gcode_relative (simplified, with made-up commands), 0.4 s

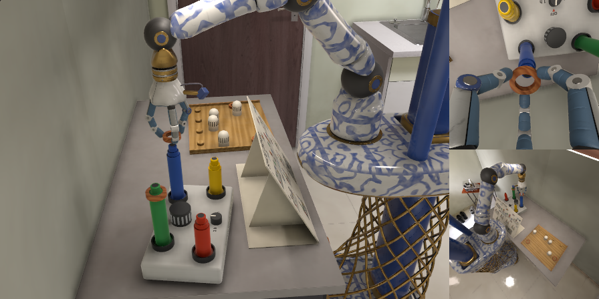R 586 122 1063, 0 0 -100, 72 69 0, 41, tips 0 -27 146, 26 14 146, -25 15 146. Base. Camera 494 1039 1552, -4 -86 -51, -100 6 -3

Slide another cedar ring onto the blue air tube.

G91 G1 X1.4 Y4.8 Z-4.1 A0.0 B0.0 C0.0 S26.6
